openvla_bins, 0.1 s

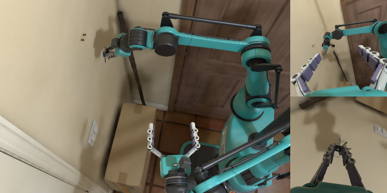R -149 -197 1265, -49 3 87, -15 98 -11, 21. L 83 86 915, -3 -89 46, 100 -2 4, 116. Camera 2655, -2 -40 -92

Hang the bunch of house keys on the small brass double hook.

125 119 116 136 123 124 0 128 128 128 128 128 128 255
